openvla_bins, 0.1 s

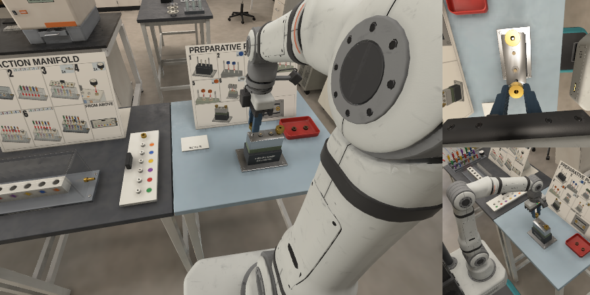R 95 -67 615, 1 67 74, 18 73 -66, 25. Camera 1423, 0 -67 -74

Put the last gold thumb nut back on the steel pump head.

128 129 129 128 128 128 43
